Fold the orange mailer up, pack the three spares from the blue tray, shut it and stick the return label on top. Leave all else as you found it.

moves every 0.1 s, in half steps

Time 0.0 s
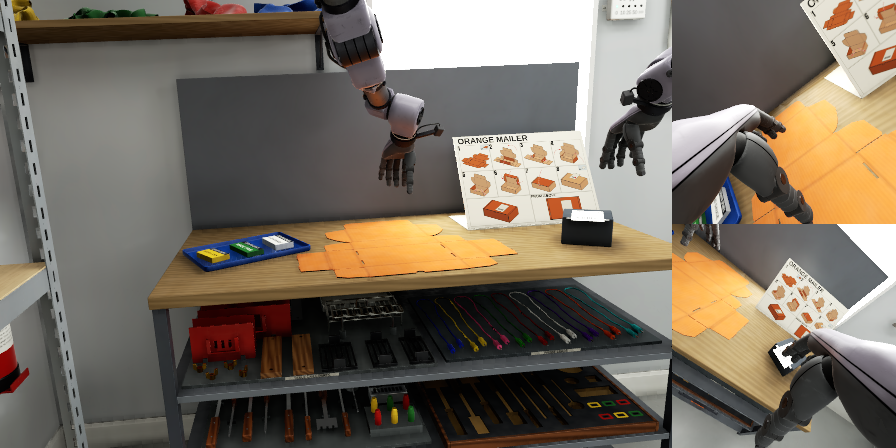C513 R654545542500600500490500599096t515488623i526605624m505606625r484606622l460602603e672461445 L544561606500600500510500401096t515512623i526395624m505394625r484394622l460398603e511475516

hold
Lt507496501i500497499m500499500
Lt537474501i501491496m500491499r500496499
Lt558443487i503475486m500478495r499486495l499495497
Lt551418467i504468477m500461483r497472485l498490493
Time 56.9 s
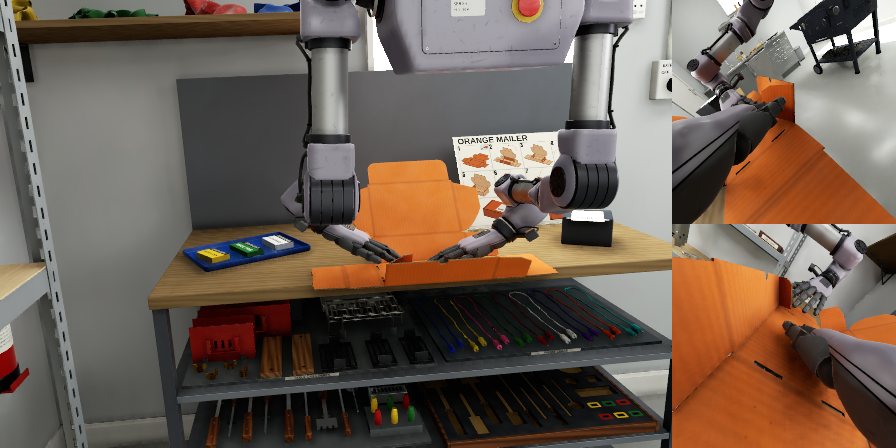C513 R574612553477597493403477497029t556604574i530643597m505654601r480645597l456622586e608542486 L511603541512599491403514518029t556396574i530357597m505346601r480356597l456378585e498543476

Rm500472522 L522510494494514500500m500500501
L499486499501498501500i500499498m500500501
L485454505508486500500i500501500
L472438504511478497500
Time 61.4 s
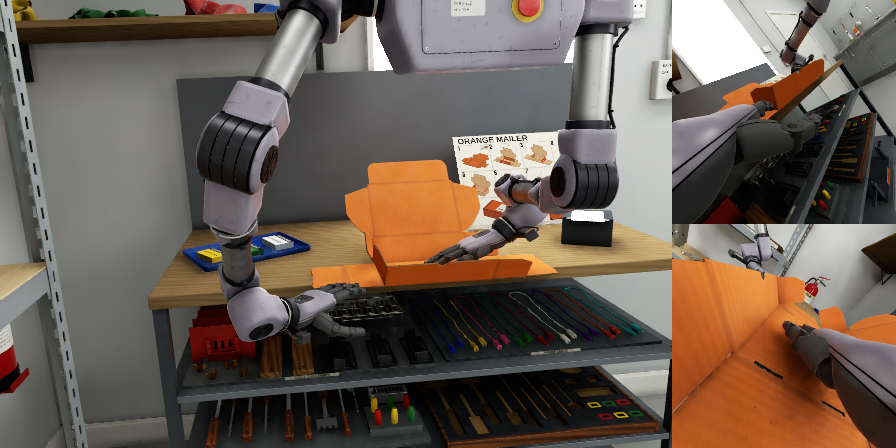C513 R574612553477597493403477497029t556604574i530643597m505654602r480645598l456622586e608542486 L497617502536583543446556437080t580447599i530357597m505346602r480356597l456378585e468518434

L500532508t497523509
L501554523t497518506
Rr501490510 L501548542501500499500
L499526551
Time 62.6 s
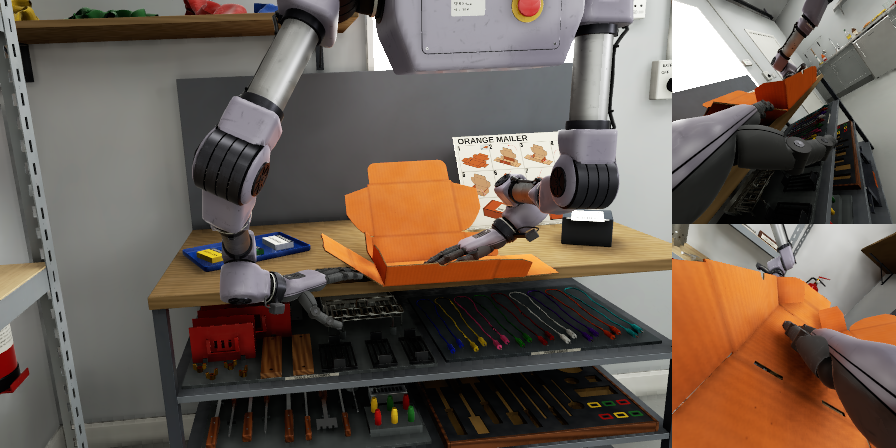C513 R574612553477597493403477497029t556604574i530643597m505654602r480645598l456622586e608542486 L494613521545584529429554455096t577471607i530357597m505349604r480355597l456378585e463524447

L500466535497536506500
Rm500472522 L498462545496534507500m500494493
L497456550496532507500m500501503
L496450545497526506500m500504507
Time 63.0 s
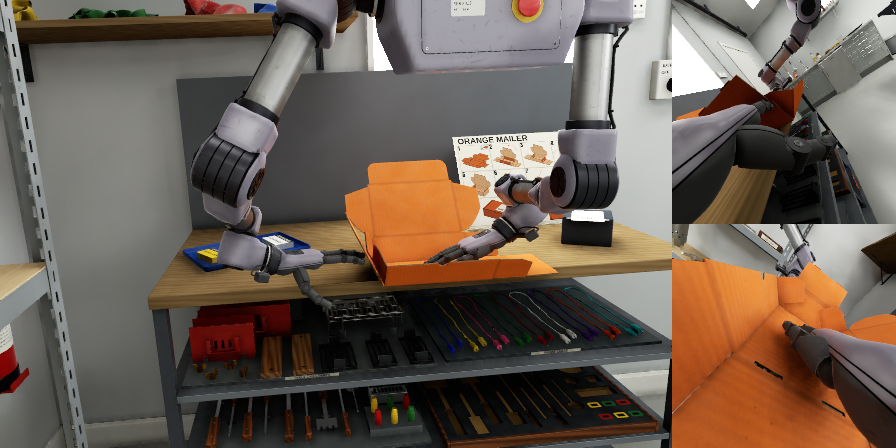C513 R574612553477597493403477497029t556604574i530643597m505654602r480645598l456622586e608542486 L493606528547587516418550472096t577471607i530357597m505344598r480355597l456378585e460527455

L497442535499516501500m500505506
Rr502489510 L494440524501510496500m500503504
L478460512503506489500m500498498
L458490504502504483500m500493493
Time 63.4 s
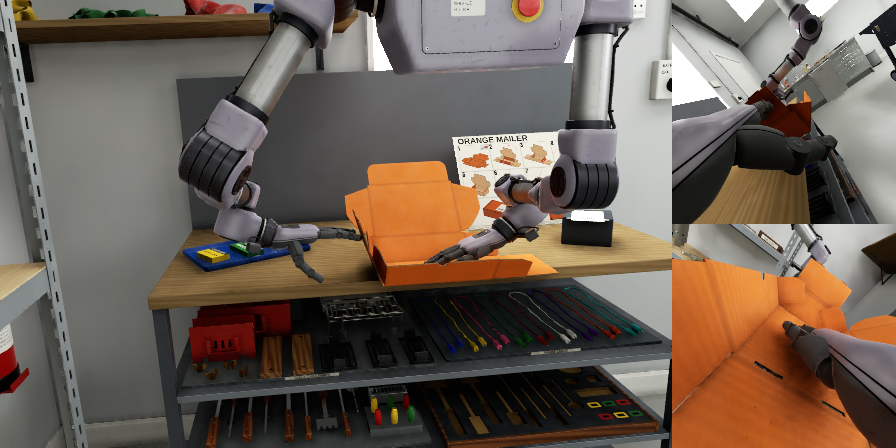C513 R574612553477597493403477497029t556604574i530643597m505654602r480645598l456622586e608542486 L491594535548587511415550482096t577471607i530357597m505352608r480355597l456378585e454524460

L439516500504500479500m500491489
L426526496506498476500m500494492
L416526490506498476500m500496494
L416520490505498477500m500495493
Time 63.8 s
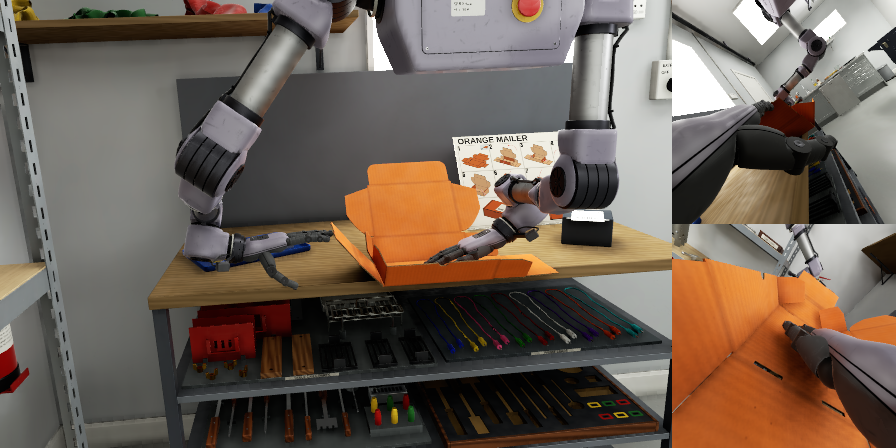C513 R574612553477597493403477497029t556604574i530643597m505654602r480644597l456622586e608542486 L475597535563576514426565484096t577471607i530357597m505345601r480355597l456378585e450525471

Rr502489511 L449510493502498486500m500496494
L483504495m500499498
Lm500503504
Lm500505506
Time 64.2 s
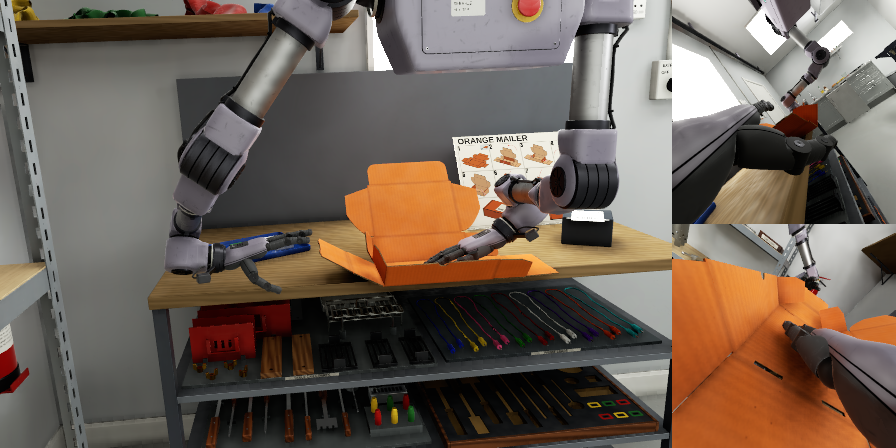C513 R574612553477597493403477497029t556604574i530643597m505654601r480645597l456622586e608542486 L469597535568572516430570484096t577471607i530357597m505343597r480355597l456378585e449525478

hold
hold
Li499504506m500512512r501510510l501506507
Rm500471522 Lm500513512r501512512l501504505
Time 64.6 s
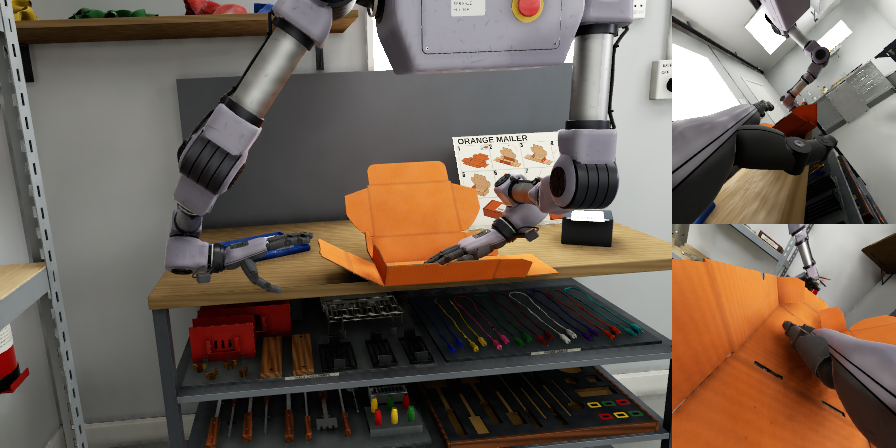C513 R574612553477597493403477497029t556604574i530643597m505654602r480645597l456622586e608542486 L469598535568572516430570484096t577471607i530357597m505349604r480357599l456378586e449525478

Li499511511m500513512r501513512l501504505
Li499512511m500515510r501514510l501506506
Rr502489511 Li498513510m500515509r501514509l502507507
Li498514509m500515509r502515508l502507506
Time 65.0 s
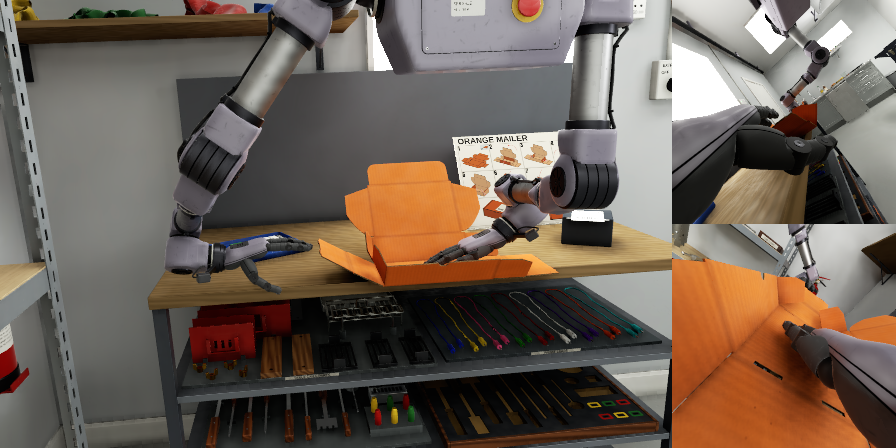C513 R574612553477597493403477497029t556604574i530643597m505653602r480644598l456622586e608542486 L469598535568572516430569484086t577471607i529371611m505369620r482375615l458386595e449525478

Li498514508m500516507r502515507l502507506
Rm500472522 Li498514507m500516506r502516506l501506505
Rr502490510 Li498515506m500517505r502516505
Li498515505m500517504r501513503l501505504
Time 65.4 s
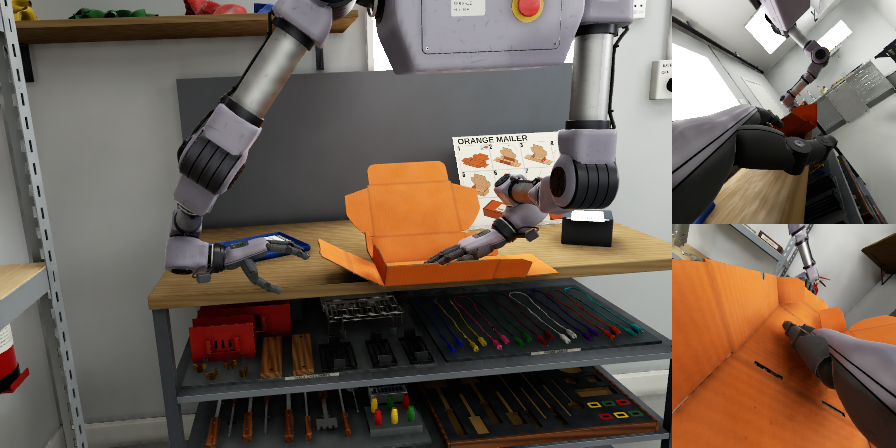C513 R574612553477597493403477497029t556604574i530643597m505654602r480645598l456622586e608542486 L469598535568572516430569484068t577471607i527389620m505388628r484395623l460395601e449525478

Li498515504m500513502r501510501
Li498516503m500509501r501507500
L504502498i498515502m500506499r501506500
L521498501i499513501m500505499r501506499
